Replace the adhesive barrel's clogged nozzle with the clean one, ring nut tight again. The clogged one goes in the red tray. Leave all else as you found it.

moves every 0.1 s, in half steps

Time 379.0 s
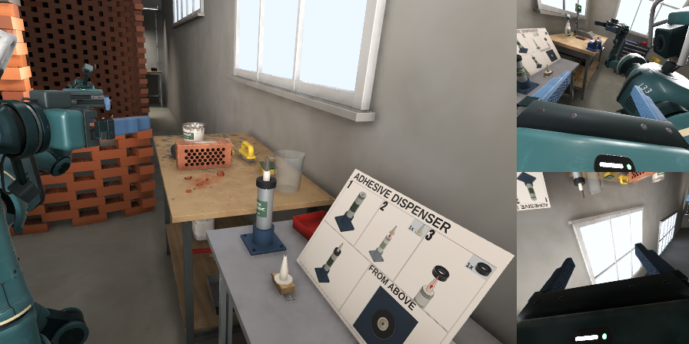C520 R448530383541507591409504541110e433600325 L380544491545511411411498454110e320604541

hold
R500494500 L500496500
R500482500e500482500 L500482500e500482500
R500466500e499466502 L500466500e500464500
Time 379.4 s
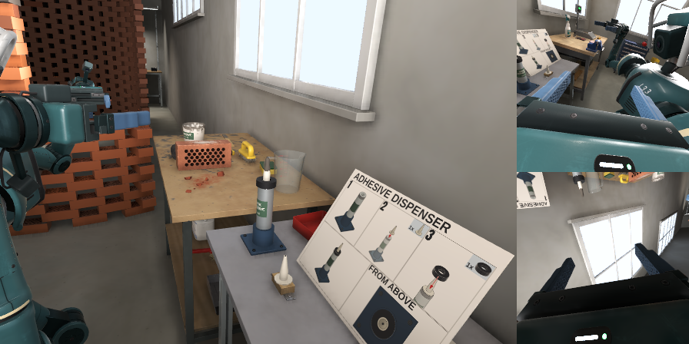C520 R448527383541507591409504541110e433598324 L380541491545511411411497454110e320602541

R500454500e500454500 L500454500e500454500
R500448500e500446496 L500448500e502448504
R500452500e500450496 L500450500e502452504
R500460500e500460500 L500458500e502460501
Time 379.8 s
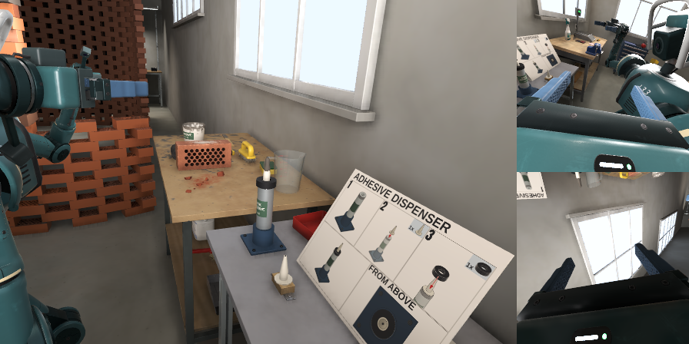C520 R448517383541507591409504541110e433587324 L380530491545511411411497454110e321592542

R500462500e500462500 L500462500e500462500
R500464500e499466502 L500466500e498466499
R500476500e499478509 L500476500e494474494
hold
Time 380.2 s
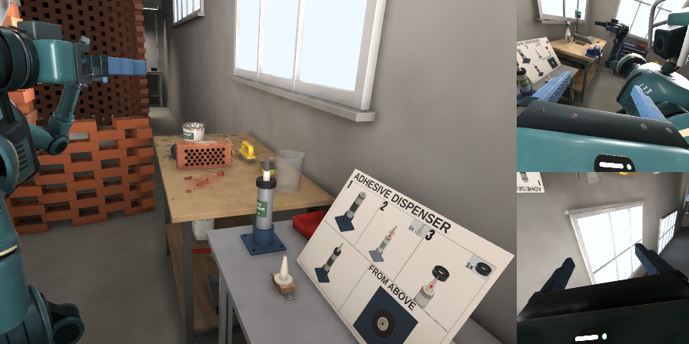C520 R448510383541507591409504541110e432580325 L380524491545511411411498454110e320584541

L500500500
hold
hold
hold
B502500498
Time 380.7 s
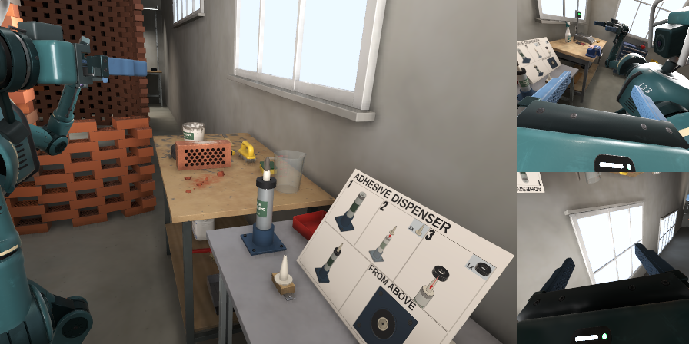C520 R448510383541507591409504541110e432580325 L380524491545511411411498454110e320584541

B511499491
B524497480
B537494469
B548492460
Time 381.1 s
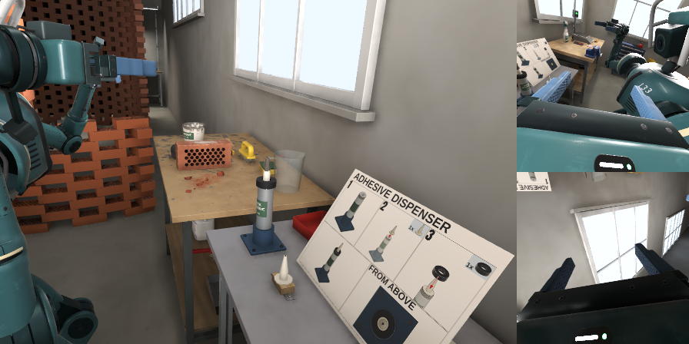C520 R454510381546507588411504546110e436580324 L392524492540511409409498459110e335584546

B556491454
B559491451
B559490451
B555491454
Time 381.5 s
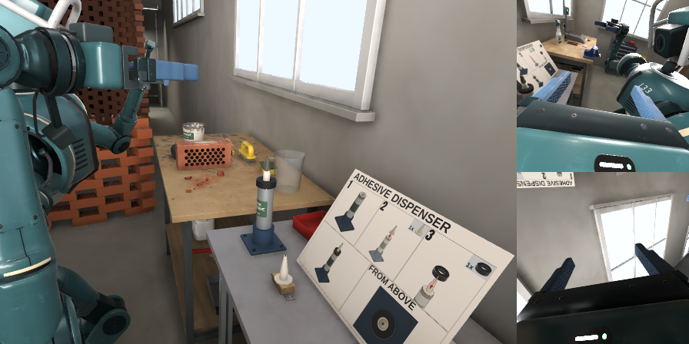C520 R471510374559507581419504559110e445580320 L426524494527511404404497473110e378584555

B548492460
B538494468
B525496478
B511499490
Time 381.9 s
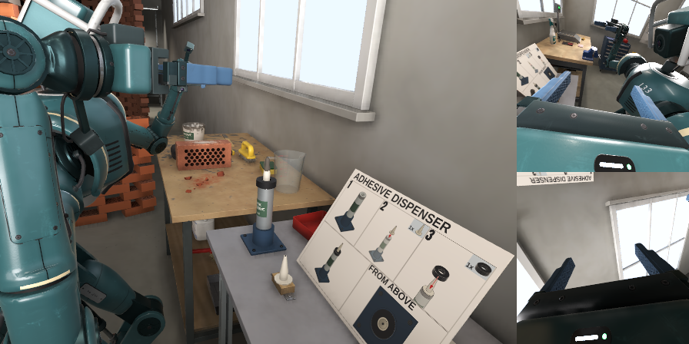C520 R483511368566507574425503566110e451580317 L450524491517511402401497483110e408584557

hold
hold
hold
hold
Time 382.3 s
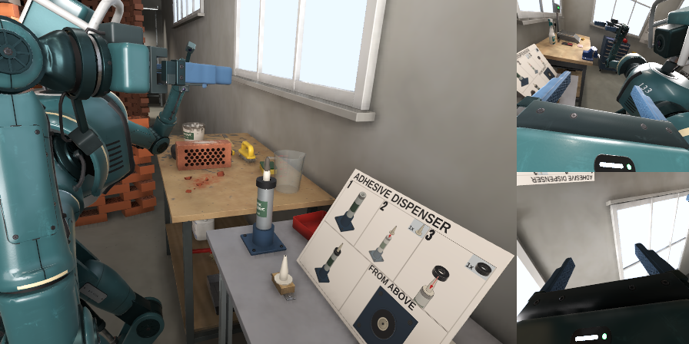C520 R482510368567507574425504567110e451580317 L450524491517511402401498483110e408584557

hold
hold
hold
R502500500502500502500
R506502501505498505500
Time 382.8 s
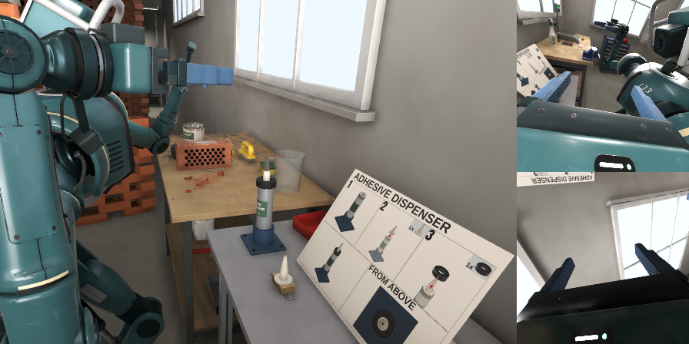C520 R483510368566507574425502567110e451580317 L450524491517511402401497483110e408584557

R510504502506496510500e509504506
R514506503510494512500e516506512
R517506506514492518500e514508511
R523508509518492522500e515508514
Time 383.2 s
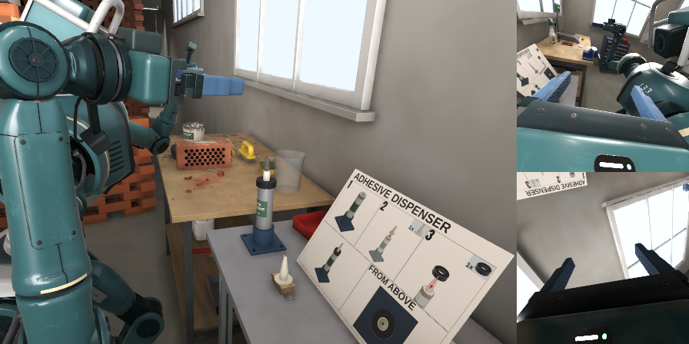C520 R486512369562508578423488562110e453581319 L450524491517511402401497483110e408584557

R528510512519490527500e521508517
R531512515520488531500e524508520
R534514520521486535500e528508523
R537514529520484537500e531508527
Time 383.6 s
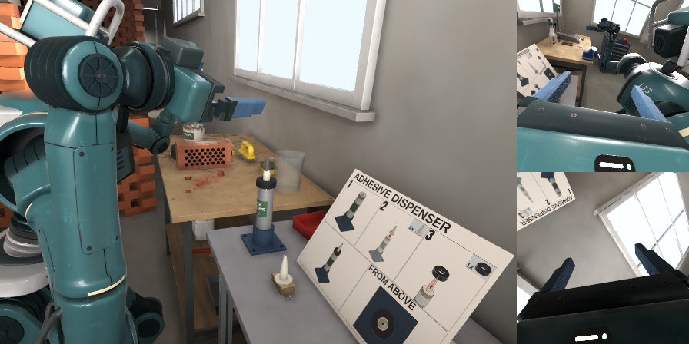C520 R493514373551510585423460551110e458583323 L450524491517511402401498483110e408584557

R539516535519482541500e534506530
R539518544520480548500e537504535
R540518552517480551500e541502538
R539518562515480553500e542498542
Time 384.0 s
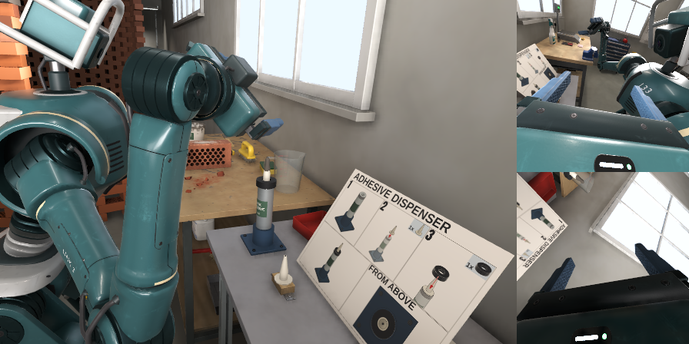C520 R502518384533513593438429532110e466584331 L450524491517511402401497483110e408584557

R537518572510478554500e543496545
R535520582506478557500e545490547
R530520593501478560500e544486549
R522520601497478559500e545480555
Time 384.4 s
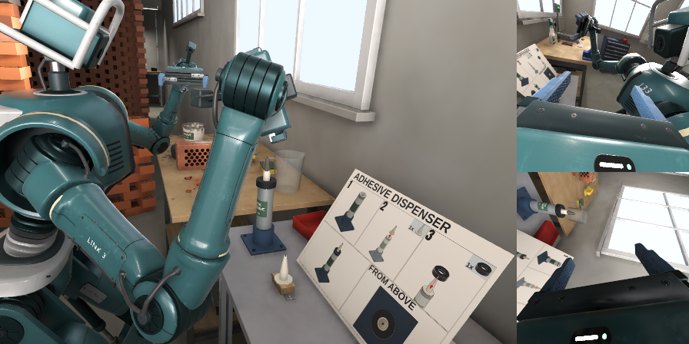C520 R508522403509520598470407522110e476581341 L450524491517511402401497483110e408584557

R515520608489480559500e545476557
R508524612483482558500e543468557
R501526615477486556500
R494528618471488555500
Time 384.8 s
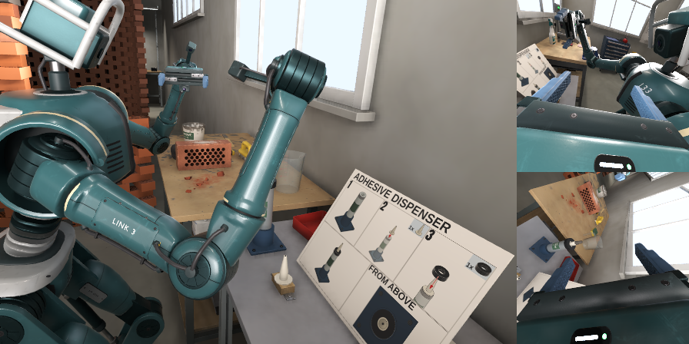C520 R509528428484533593508407535110e486575354 L450524491517511402401497483110e408584557

R486532616464492551500
R481536613458496548500e530448560
R476540605453502543500e524444557
R476544597451508536500e518446555
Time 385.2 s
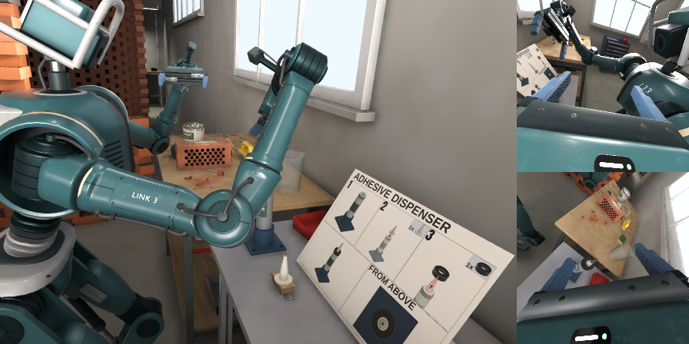C520 R504536452467554578536431563110e492564367 L450524491517511402401497483110e408584557

R476548587450512532500e514444554
R479550575447516527500e509442551
R481552565446522521500e507442553
R488552555447526515500e501444551
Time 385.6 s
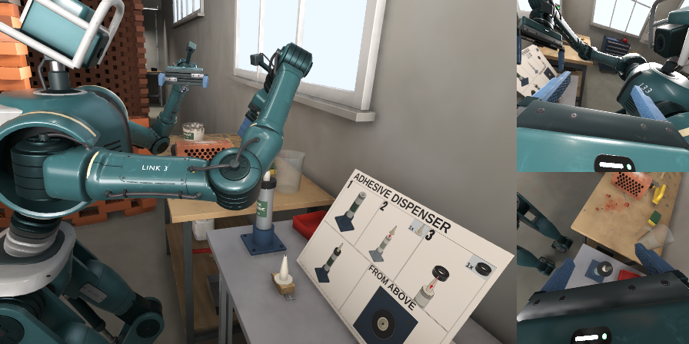C520 R499547468464575556555469577110e494552380 L450524491517511402401497483110e408584557

R494550544451528509500e496446544
R501546531452532504500e493442539
R507540522455534500500e491446541
R511536515460534497500e488452534
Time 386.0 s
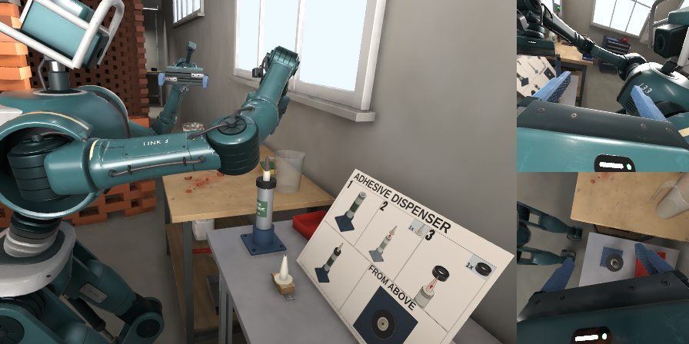C520 R500557474473591533573497568110e493539389 L450524491517511402401498483110e408584557

R517532508462534494500e486454534
R520524500465534490500e485458529
R521518497470532487500e486462528
R522514495476530488500e485466519
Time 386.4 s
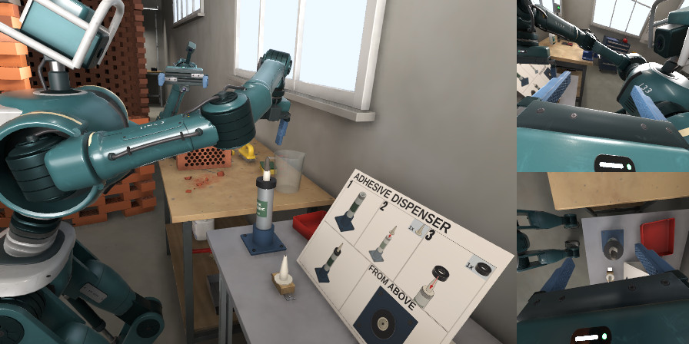C520 R504563474487598514588505547110e490530396 L450524491517511402401498483110e408584557

R524510493480528489500e486470517
R522504493482526488500e488474518
R518502492484522488500e488478516
R516500493488516491500e489482514
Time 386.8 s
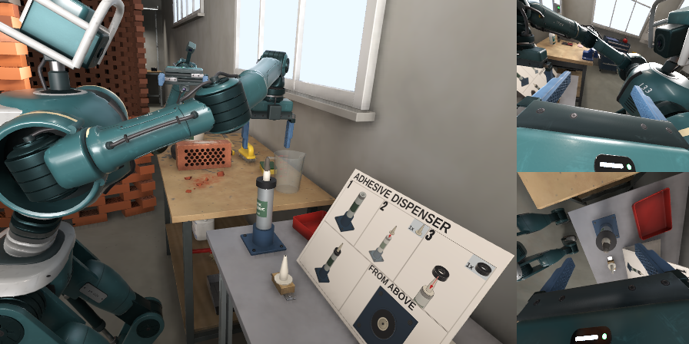C520 R509564473497600503595502530110e487525400 L450524491517511402401498483110e408584557

R513500495492512492500
R507500495495508495500
R503500497498504498500
R502498498
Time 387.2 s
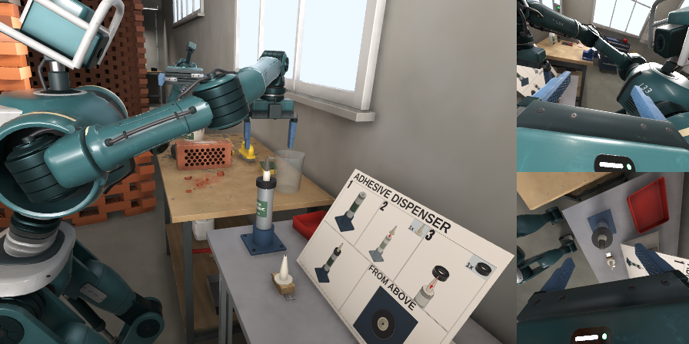C520 R510564472500600500597500525110e486523401 L450524491517511402401497483110e408584557

hold
hold
hold
hold
R498528500500508500479
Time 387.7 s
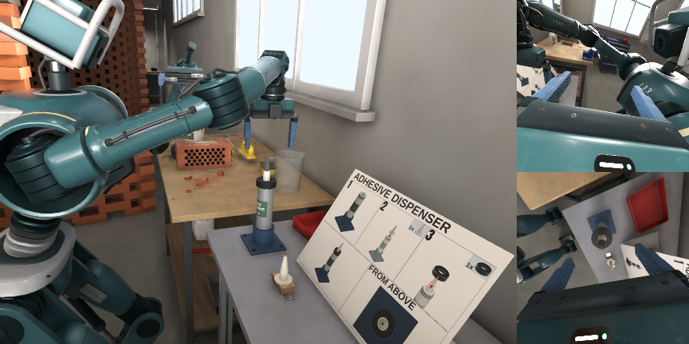C520 R510564472500600500597500524110e486523401 L450524491517511402401497483110e408584557

R496558499500516500470
R498576500500520500500
R500580500500520500472
R500574500500520502500
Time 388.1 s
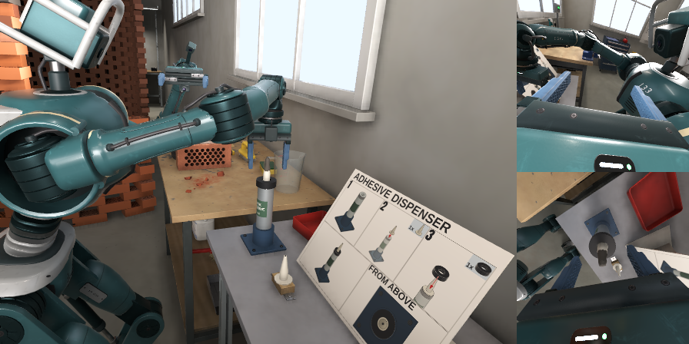C520 R510581472500600500600500510079e489529399 L450524491517511402401497483110e408584557

R500564500500518502487
R500550500500510500500
R500538500500504500500
R500520500500502500500
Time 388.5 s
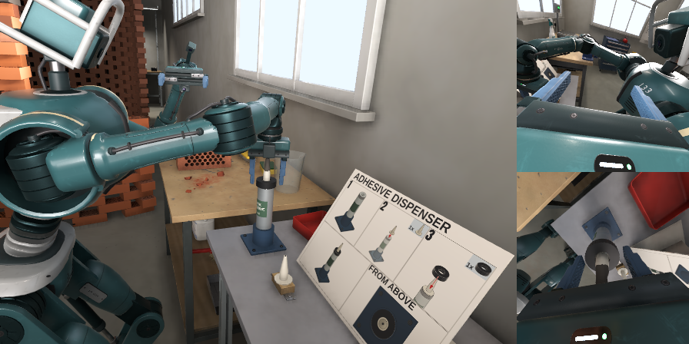C520 R510591472499600500600501502070e491534398 L450524491517511402401497483110e408584557

R500506500
hold
R500498500500500500475
hold
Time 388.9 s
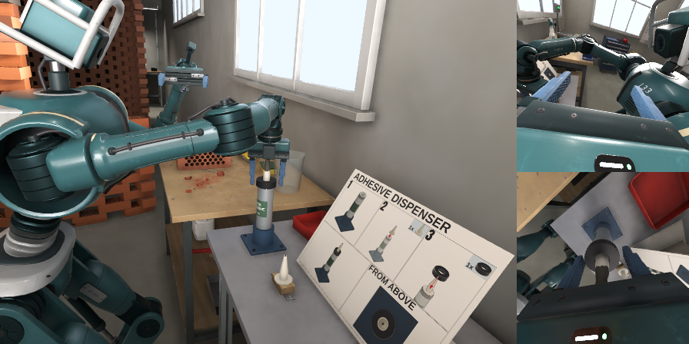C520 R510591472500600500600500502064e491535398 L450524491517511402401497483110e408584557

R500500500
hold
hold
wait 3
R502500500500454498500
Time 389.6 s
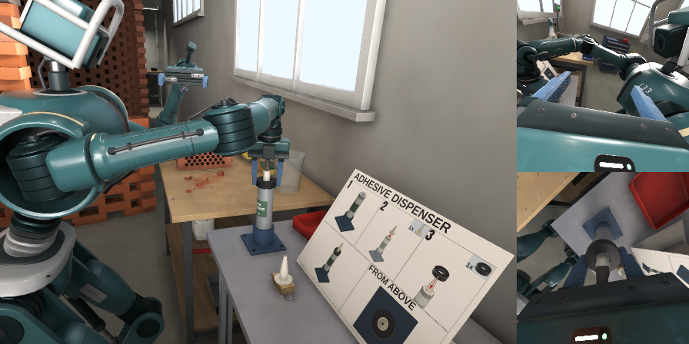C520 R510591472499600500600501502056e491535398 L450524491517511402401498483110e408584557

R502500500500408498500
R500500500500392498500
R500500500500392498500
R500500500500390498500
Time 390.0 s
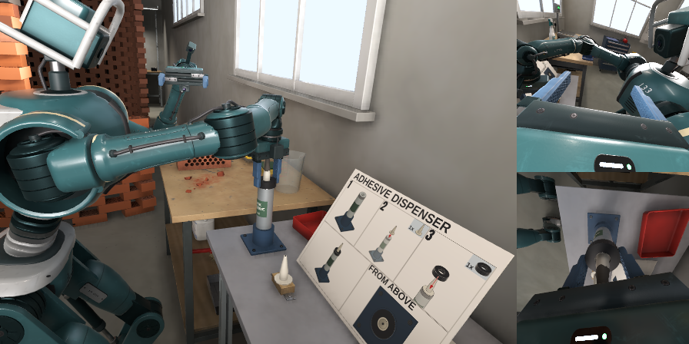C520 R510591472499600500572501569056e491536398 L450524491517511402401497483110e408584557

R500500500500390498500
R498500500500390498500
R498500500500390498500
R498500498502390498500
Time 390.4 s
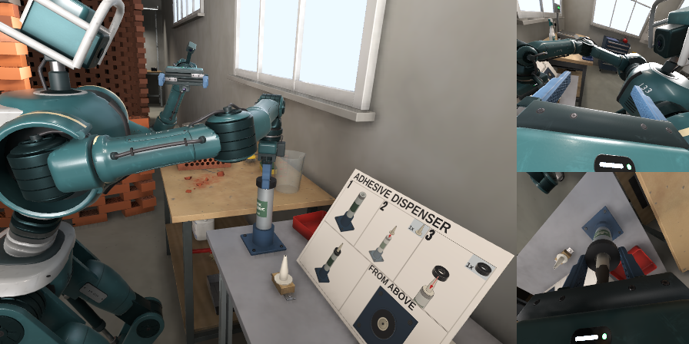C520 R510590472500600499498501600056e491538399 L450524491517511402401497483110e408584557

R497498497502390500500
R497498497500392500500
R497498497500392500500
R497498495500390500500
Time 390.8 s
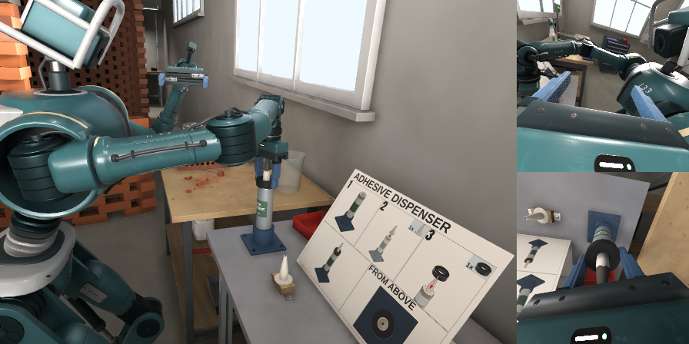C520 R510590472500600500426500567056e491539398 L450524491517511402401497483110e408584557

R497498495498390500500
R497498495498390500500
R497498495498390500500
R499498494498390500500
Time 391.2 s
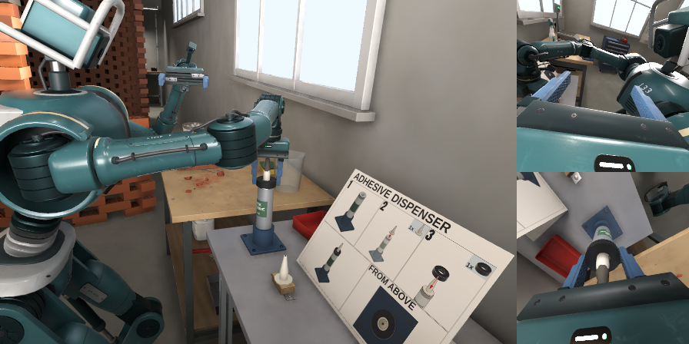C520 R509590472500600501400500490056e492541398 L450524491517511402401497483110e408584557

R499498494498390500500
R499498494498390498500
R499498494498392498500
R501498494498392498500
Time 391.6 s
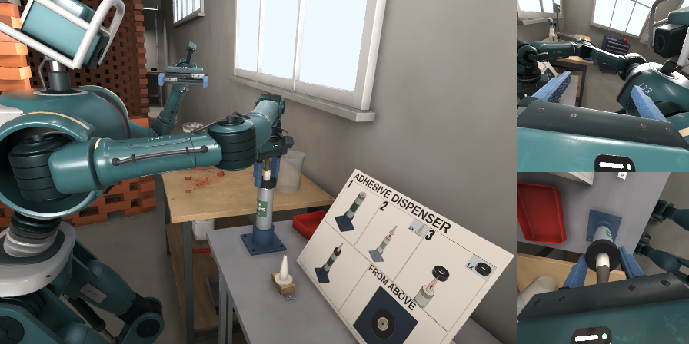C520 R509590472499600500439500421056e492542398 L450524491517511402401497483110e408584557

R501498494498390498500
R501498496500390498500
R501498496500390498500
R501498496500392498500
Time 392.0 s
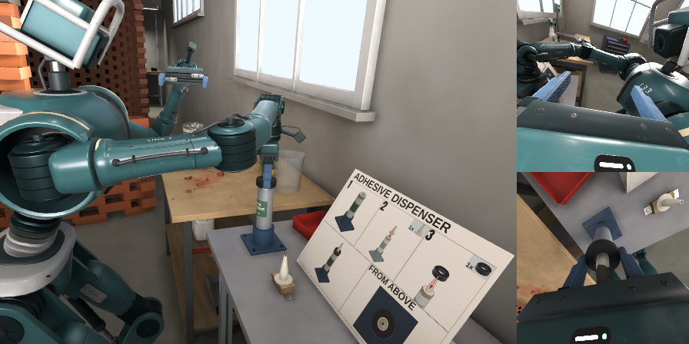C520 R509590472500600500517500402056e492542398 L450524491517511402401497483110e408584557

R501496496500392500500
R501496496500390500500
R501496496500398500500
R500496498500436500500
